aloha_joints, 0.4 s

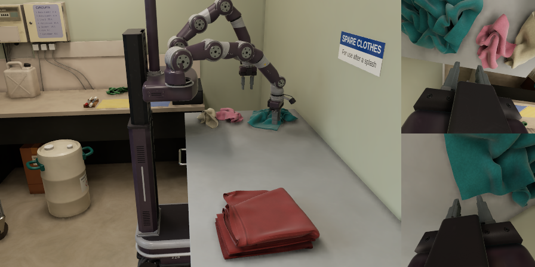R joints -19 79 5 51 6 40 -133, 575 9 855, 5 9 -99, 53 84 10, 40. L joints 8 44 2 107 0 27 -98, 457 243 981, -1 0 -100, -100 -1 1, 40. Torso joints 813. Base. Camera 59 -1765 1534, 6 92 -38, 100 -7 -2
[0.136, 0.771, 0.043, 1.871, 0.005, 0.466, -1.706, 0.42, -0.340, 1.386, 0.081, 0.898, 0.106, 0.703, -2.322, 0.42, 0.813, 0.000, 0.000, 0.000]

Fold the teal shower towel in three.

[0.136, 0.771, 0.043, 1.871, 0.005, 0.467, -1.705, 0.42, -0.346, 1.425, 0.085, 0.874, 0.105, 0.684, -2.305, 0.42, 0.813, 0.000, 0.000, 0.000]
